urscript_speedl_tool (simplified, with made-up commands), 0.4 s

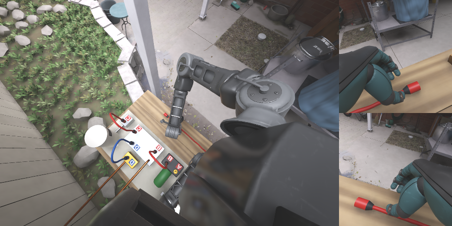R 31 821 234, -26 93 26, 71 0 70, 34, tips 15 22 124, 24 71 125, 6 71 125, -10 40 66. L 304 822 -47, 27 93 -27, -71 0 -70, 35, tips 15 -22 124, 24 -71 125, 6 -71 125, -10 -40 66. Base. Camera 900, 0 95 31, 100 0 0

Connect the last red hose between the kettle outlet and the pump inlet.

right: speedl(in_tool([0.000, 0.000, 0.000, 0.00, 0.00, 0.00]), a=5)
right: rq_move(164)
right: set_thumb([0.000, 0.000, 0.000])
right: set_index([0.000, 0.000, 0.000])
right: set_middle([0.000, 0.000, 0.000])
right: set_ring([0.000, 0.000, 0.000])
left: speedl(in_tool([0.000, 0.000, 0.000, 0.00, 0.00, 0.00]), a=5)
left: rq_move(162)
left: set_thumb([0.000, 0.000, 0.000])
left: set_index([0.000, 0.000, 0.000])
left: set_middle([0.000, 0.000, 0.000])
left: set_ring([0.000, 0.000, 0.000])
set_base([0.000, 0.000, 0.094])
